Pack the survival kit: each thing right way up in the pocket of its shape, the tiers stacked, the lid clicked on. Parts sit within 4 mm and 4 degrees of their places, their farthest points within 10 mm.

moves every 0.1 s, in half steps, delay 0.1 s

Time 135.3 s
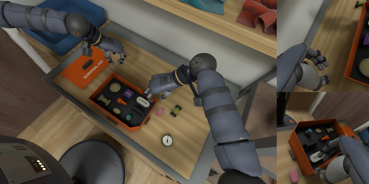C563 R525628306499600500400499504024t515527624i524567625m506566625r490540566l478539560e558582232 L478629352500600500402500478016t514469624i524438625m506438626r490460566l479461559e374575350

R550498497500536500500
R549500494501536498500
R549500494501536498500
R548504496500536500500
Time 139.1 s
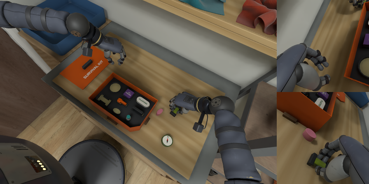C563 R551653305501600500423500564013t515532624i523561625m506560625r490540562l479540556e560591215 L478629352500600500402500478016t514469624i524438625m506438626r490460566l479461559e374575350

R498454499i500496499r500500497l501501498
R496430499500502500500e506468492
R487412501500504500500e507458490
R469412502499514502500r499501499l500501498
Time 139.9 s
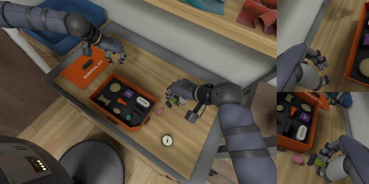C563 R537628305501600500441500580013t515532624i524561625m506560625r490541558l479541552e562579209 L478629352500600500402500478016t514469624i524438625m506438626r490460566l479461559e374575350

R428498507502536501500
R426500505499538502500
R426500505499538502500
R425500507500536500500e499488532
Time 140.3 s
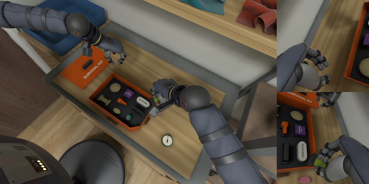C563 R521627307501600500465500594013t515532624i524561625m506560625r490542557l479541552e562578211 L478629352500600500402500478016t514469624i524438625m506438626r490460566l479461559e374575350

R425502507500536500500
R428500507500538500500
R426500505499538502500
R428498507502538501500
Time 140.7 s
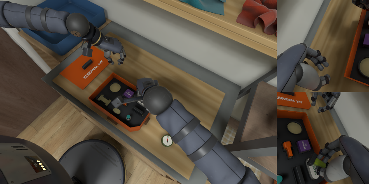C563 R504628308501600500492500600013t515532624i524561625m506560625r490542557l479541552e560577224 L478629352500600500402500478016t514469624i524438625m506438626r490460566l479461559e374575350

R428498507502538501500t500507498r500501500
R425500507500536500500
R425500507500536500500e458502601
R426500505500538500500e446496604
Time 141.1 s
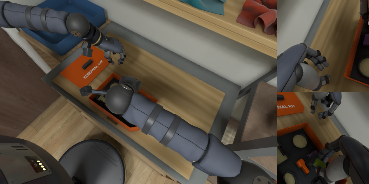C563 R488627309500600501520499598013t515532624i524560625m506560625r490542557l479541552e553579244 L478629352500600500402500478016t514469624i524438625m506438626r490460566l479461559e374575350

R426500505500538500500
R426500505500536500500
R429506505499534502500
R444522506499528502500e431510566
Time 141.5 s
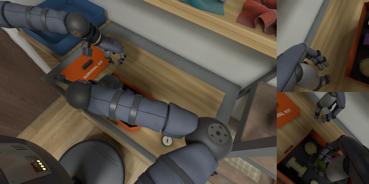C563 R472628311500600500546500589013t515532624i524560625m506560625r490542557l479541552e538580265 L478629352500600500402500478016t514469624i524438625m506438626r490460566l479461559e374575350

R462538504500520500500e450496545
R482542501500510500500e473496523
R496536499
R501522498500500500500
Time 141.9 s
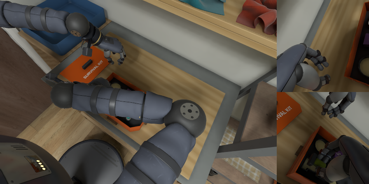C563 R466636311500600500555500584013t515532624i524560625m506560625r490542557l479541552e531581271 L478629352500600500402500478016t514469624i524438625m506438626r490460566l479461559e374575350

hold
hold
hold
R501506498500496500500
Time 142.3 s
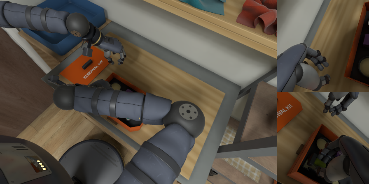C563 R466637311500600500555500584013t515532624i524560625m506560625r490542557l479541552e531582271 L478629352500600500402500478016t514469624i524438625m506438626r490460566l479461559e374575350

R502514497501494498500
R504516498501496498500
R500514500
R500512500
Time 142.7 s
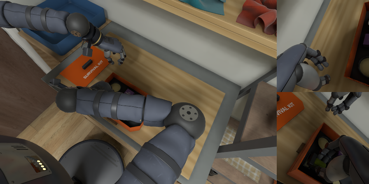C563 R467640311501600501552499585013t515532624i524560625m506560625r490542557l479541552e531583271 L478629352500600500402500478016t514469624i524438625m506438626r490460566l479461559e374575350

R500510500
hold
hold
hold
Rt499504499i500498499m500498499 Lt501508500i500492500m500491500
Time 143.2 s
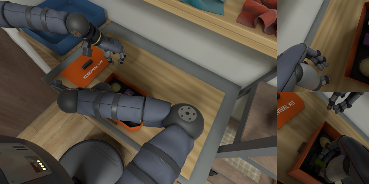C563 R467642311501600501552499585013t515532624i524560625m506560625r490542557l479541552e531584270 L478629352500600500402500478016t514469624i524438625m506438626r490460566l479461559e374575350

R500500500t500501500i500499500m500499500 Lt501517500i500483500m500483500
Rt500498500i500502500m500502500 Lt500519500i500481500m500481500
R500498500t500497500i500503500m500503500
R500492500t500497500i500504500m500504500
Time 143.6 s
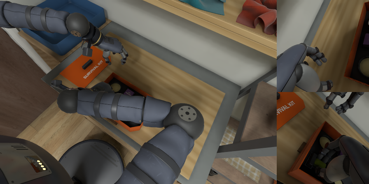C563 R467642311501600501552499585017t515530625i524562625m506561625r490542557l479541552e531584271 L478629352500600500402500478053t515487624i524419625m506419626r490460566l479461559e374575350

R498482499r500500501l500500501
R500464497t500499500i500502500m500502500r500500503l500499502
R506448499m500501500r500500504l501497503
R529444501r500498506l500498505e523460482
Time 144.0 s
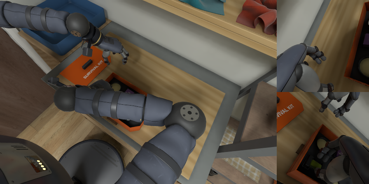C563 R467634311501600501552499585022t515528625i524565625m506565625r490542560l479540554e532580270 L478629352500600500402500478057t515489624i524418625m506417626r490460566l479461559e374575350

R556452504
R584472507499502502500
R601490508499504502500r500500502l501500502
R608498508500504500500t500501500l501500502
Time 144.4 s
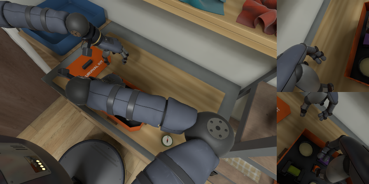C563 R484627312500600500553500585022t515528625i524565625m506565625r490540565l478539558e544575258 L478629352500600500402500478057t515489624i524418625m506417626r490460566l479461559e374575350

R607500509501504498500e556490417 L502500497500502500500
R607500509500504500500 L510500483500506500500
R607500509500504500500 L524500468500510500500
R607500509500504500500 L542500444500516500500
